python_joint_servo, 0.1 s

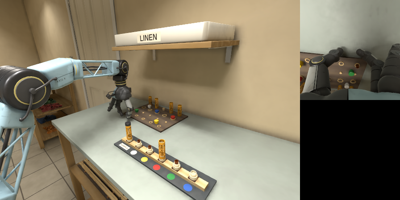R joints -18 20 16 77 -6 84 -72, 647 323 37, 0 -1 -100, -26 97 -1, 39, tips 0 -32 176, 30 121 160, 0 30 179, -30 125 157. Torso joints 78. Camera 358 -481 416, 48 81 -33, 85 -52 -5
arm.servo_j([-0.307, 0.350, 0.280, 1.345, -0.105, 1.462, -1.252])
arm.gripper.move(0.039)
arm.move_thumb(0.000, -0.032, 0.176)
arm.move_index(0.030, 0.121, 0.160)
arm.move_middle(0.000, 0.030, 0.179)
arm.move_ring(-0.030, 0.125, 0.157)
torso.move(0.078)

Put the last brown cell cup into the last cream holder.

arm.servo_j([-0.346, 0.451, 0.284, 1.173, -0.128, 1.529, -1.226])
arm.move_thumb(0.000, -0.033, 0.176)
arm.move_index(0.030, 0.125, 0.156)
arm.move_middle(0.000, 0.029, 0.179)
arm.move_ring(-0.030, 0.124, 0.158)
